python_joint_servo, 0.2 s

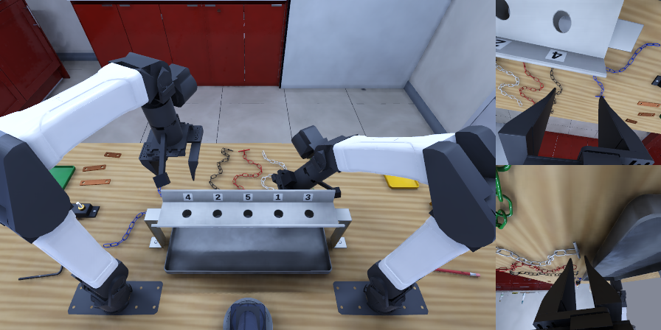R joints 28 0 130 31 57 -70, 301 -103 822, -3 60 -80, -97 -20 -11, 22. L joints 26 3 91 82 90 26, 284 168 964, 6 -3 -100, 2 100 -3, 75. Head 0 50. Camera -83 0 1441, 64 0 -76, 0 -100 0
right.servo_j([0.495, 0.006, 2.276, 0.545, 0.992, -1.223])
right.gripper.move(0.022)
left.servo_j([0.460, 0.050, 1.594, 1.430, 1.573, 0.445])
left.gripper.move(0.075)
head.move(0.001, 0.871)

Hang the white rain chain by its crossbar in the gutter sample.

right.servo_j([0.489, 0.032, 2.289, 0.508, 0.975, -1.251])
right.gripper.move(0.020)
